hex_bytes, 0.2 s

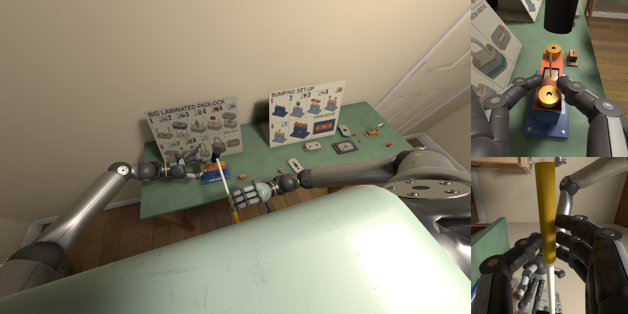R -8 576 155, -93 -7 -37, 11 -99 -9, 12, tips 0 -16 145, 23 14 146, 0 13 147, -23 12 146. L -144 634 338, 89 36 29, 30 4 -95, 16, tips 0 17 145, 23 -100 132, 0 -16 147, -23 -101 130. Base. Head -16 58. Camera 1600, 0 85 52, 100 0 0

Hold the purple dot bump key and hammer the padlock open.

800800800800800800FFF800800800800800800800800800800800800800800800800800800DF78008008008008008008008008008007F97EE800800800800800
